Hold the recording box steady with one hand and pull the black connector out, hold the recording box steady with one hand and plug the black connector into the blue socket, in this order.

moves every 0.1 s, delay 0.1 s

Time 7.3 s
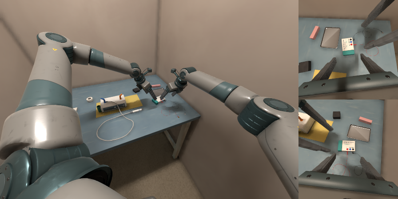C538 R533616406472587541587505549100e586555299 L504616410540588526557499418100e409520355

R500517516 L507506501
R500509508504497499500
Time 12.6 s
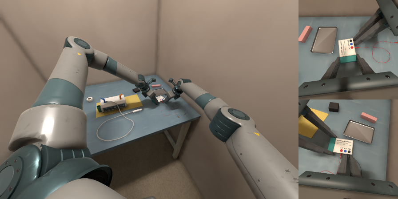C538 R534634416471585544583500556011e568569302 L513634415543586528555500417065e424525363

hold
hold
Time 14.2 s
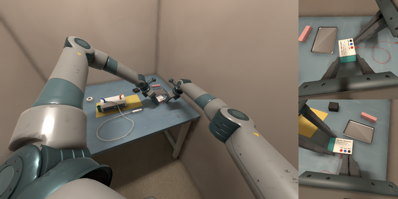C538 R534634416471585544583500556004e568569302 L513633415543586528555500417065e424525363

R501499495
R503499493
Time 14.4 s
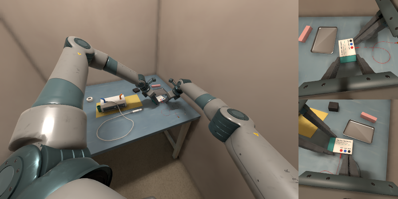C538 R534634416471585544583500556004e568569302 L513633415543586528555500417065e424525363

R504499491
R505499489e516498497
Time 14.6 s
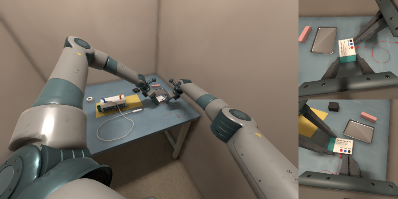C538 R535634416471585545583500555004e570569302 L514633415543586528555500416065e424525363

R506499489
R506499489
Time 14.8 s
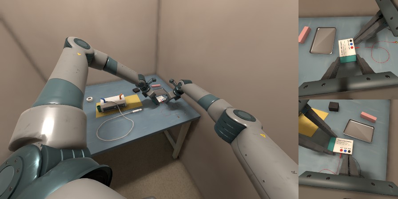C538 R535634415470584545583500555004e573569301 L514633414544586527553500415065e424525363

R505499490
R504499491 L497499503
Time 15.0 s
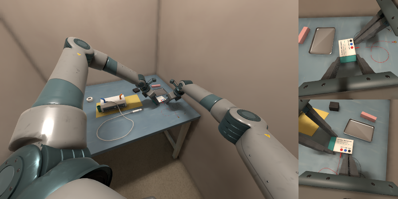C538 R536634414470584545583500555004e576569301 L514633414544586527553499415065e423526363

R499498493
R496499494
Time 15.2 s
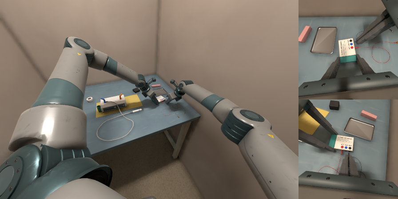C538 R536634413471585544583500555004e578568300 L513634415543586528555500416065e423525363

R493499494
R492499494
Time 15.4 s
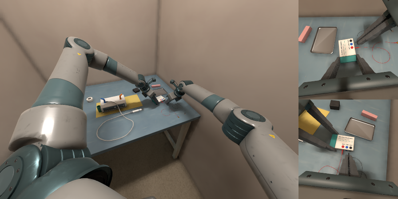C538 R535634412471585544583500555004e579568300 L513634415543586528555500416065e423525363

R492498495
R493498496
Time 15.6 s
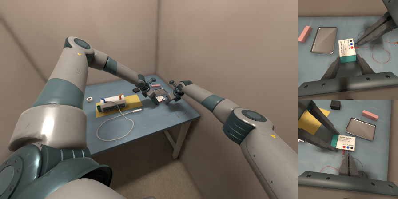C538 R534634411471585544583500555004e579568300 L513634415543586528555500416065e424525363

R495498498
R497499500
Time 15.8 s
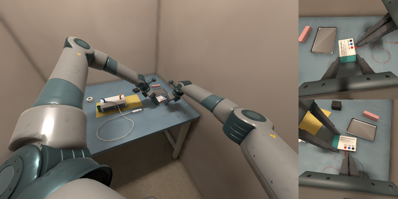C538 R533634411471585544583500555004e579568300 L513634415543586528555500416065e423525363

R498499500
hold
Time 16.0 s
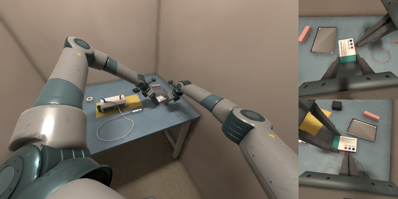C538 R533634411471585544583500556004e578568300 L513634415543586528555500416065e423525363

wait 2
R500499499
R499499500
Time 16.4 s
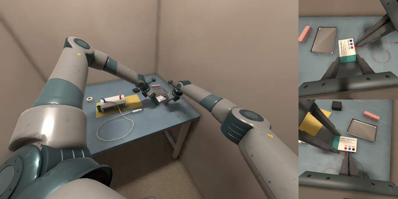C538 R532634411471585544583500555004e578568300 L513634415543586528555500416065e423525363

R498499501
R498499502
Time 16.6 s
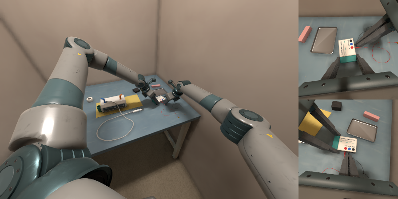C538 R532634412471585544583500556004e577568300 L513634415543586528555500416065e423525363

R497499502
R497499502 L501499497
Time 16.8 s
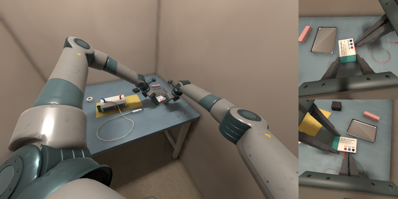C538 R532634412471585544583500555004e576568301 L513634415543586528555500416065e423525363

hold
hold
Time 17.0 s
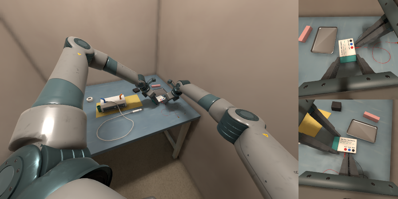C538 R532634413471585544583500556004e574568301 L513634416543586529555500417065e424525363

R499499500
hold
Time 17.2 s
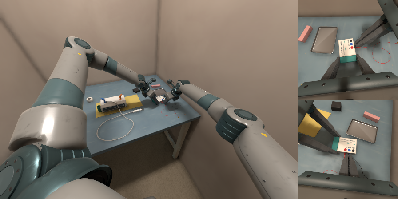C538 R532634413471585544583500556004e574568301 L513634416543586529556500417065e424525363

hold
hold
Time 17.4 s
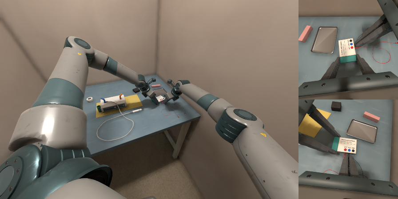C538 R531634413471585544583500556004e573568301 L513634416543586529556500417065e424525363

hold
R498498500
R497498502 L502498496500502500500
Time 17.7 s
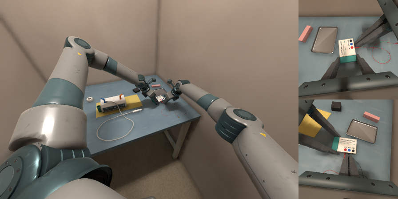C538 R531634413471585544583500556004e573568301 L513634416543586529556500417065e424525363

R496498503 L502498495
R495498504 L503498494500503500500
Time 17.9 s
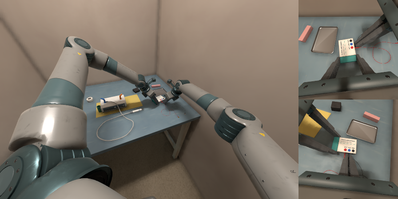C538 R531634414471585544583500556004e573568301 L513634416543586529556500417065e424525363

R495498504
R495498504 L504499492
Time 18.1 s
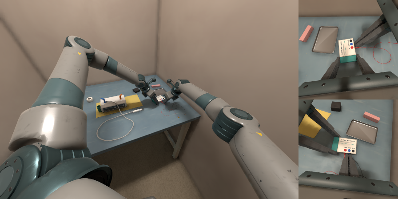C538 R531634414471585543583500555004e571568302 L513633416542586530556501417065e424525363

hold
hold
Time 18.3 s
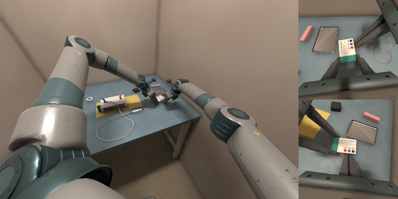C538 R531634415471585543583500556004e569568302 L513633416542586530557501418065e425524363

R499499498 L503499493499503499500
R501499495 L502499495499502499500
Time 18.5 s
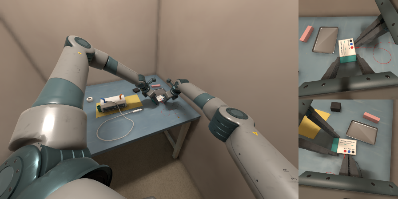C538 R531634415471585543583500555004e568568302 L513633416542586530557501418065e425524363

R502499494
R502499493
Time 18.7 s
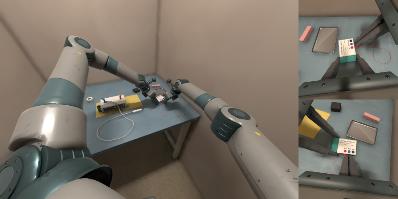C538 R531634415471585544583500555004e569568302 L513633416542586529556501417065e424524363

hold
hold
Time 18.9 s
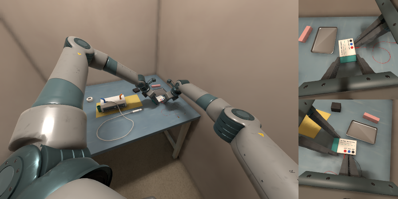C538 R531634414471585544583500555004e572568301 L513634415543586529555500417065e424525363

hold
hold
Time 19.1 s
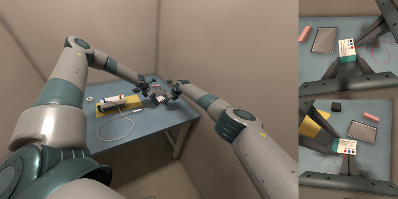C538 R531634414471585544583500555004e573569301 L513634415543586528555500416065e424525363

R501499498
R501499499500500500510
R501499499500500500505
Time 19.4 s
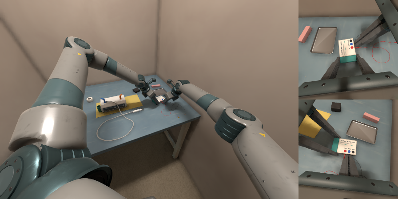C538 R531634414471585544583500555004e573569301 L513634415543586528555500416065e424525363

hold
hold
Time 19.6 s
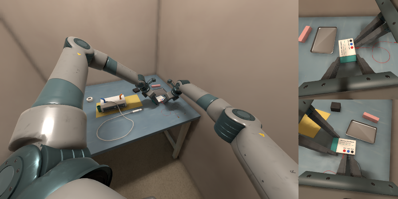C538 R532634414471585544583500555013e572569301 L513634415543586528555500416065e423525363

R500496498
R501490497
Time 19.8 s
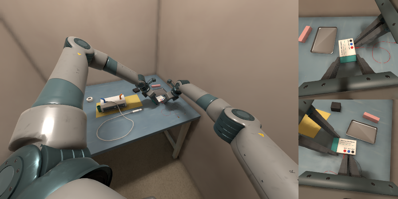C538 R531634414471585544583500555008e572569301 L513634415543586528555500417065e424525363

R501482497
R502471497
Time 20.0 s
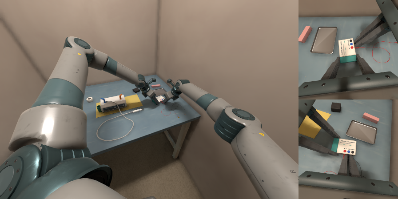C538 R531633414471585544583500555008e572568301 L513634415543586528555500417065e424525362

R501462498 L500498498500500500530
R500457499
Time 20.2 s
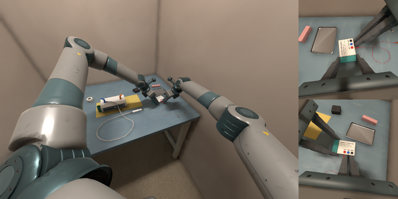C538 R531629414471585544583500555008e574566301 L513634415543586528555500417065e424525362

R500457501500500500540
R499464501500500500540
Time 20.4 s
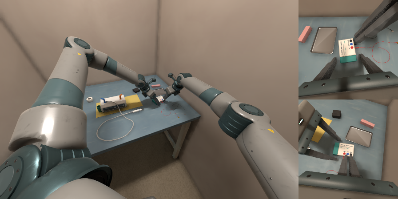C538 R532622414471585544583500555008e574563301 L513633415543586528555500416095e423525363

R500472501500500500540 L500498498
R500483499500500500540 L498490497
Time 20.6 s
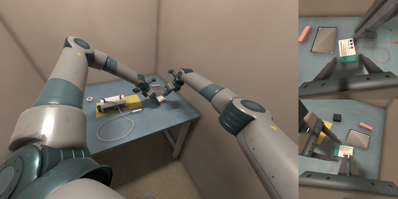C538 R532616415471585544583500555008e573559302 L513633415543586528555500416095e424525363

R500491498500500500540 L496480495
R500497497500500500519 L492465493
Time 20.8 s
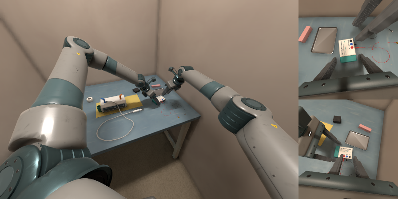C538 R531613415471585544583500555041e572557302 L513633415543586528555500416095e423525362

R500498497 L489455491
L488450490
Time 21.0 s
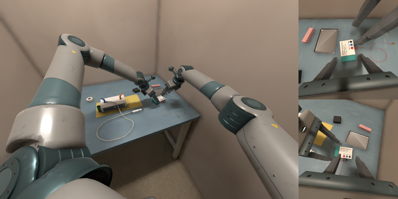C538 R531613415471585544583500555060e572557302 L511627414543586528555500417095e420523361

L489451491
L491459492
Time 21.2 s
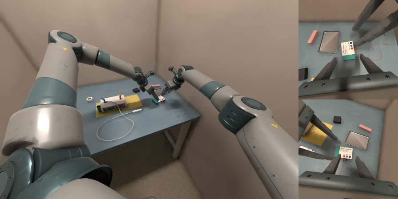C538 R531613415471585544583500555060e572557302 L509618413543586529555500417095e416520358

R501499498 L493468494
L496481495
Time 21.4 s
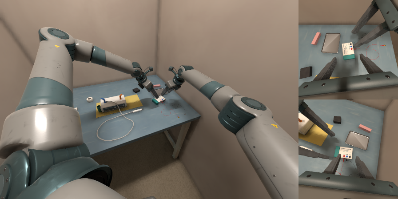C538 R531613415471585544583500555060e572557302 L508613412543585529555500417095e412517356

L498490497
hold
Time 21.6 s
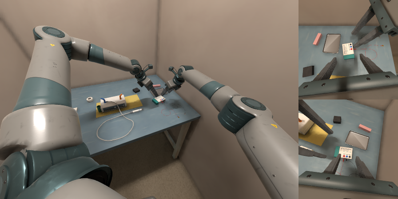C538 R531613415471585544583500555060e572557302 L507609411543586528555500416095e410516354

hold
hold
hold
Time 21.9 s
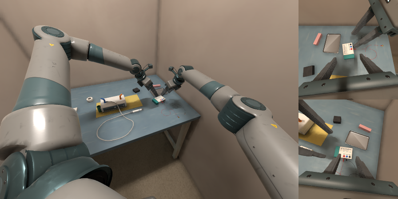C538 R531613415471585544583500555060e572557302 L507608411543586528555500417095e410516354

hold
hold
R501499497
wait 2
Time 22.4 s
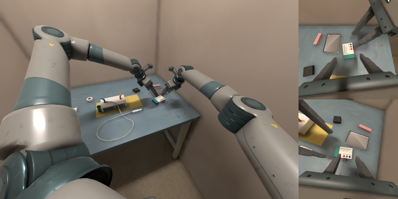C538 R531613415471585544583500555060e572557302 L507608411543586528555500417095e410516354

hold
R500498497
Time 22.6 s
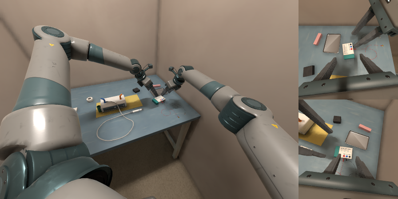C538 R532613415471585544583500555060e572557302 L507608411543586528555500417095e410516354

hold
hold
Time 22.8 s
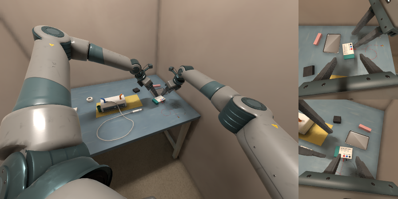C538 R532613415471585544583500555060e572557302 L507608411543586528555500417095e410516354

hold
hold
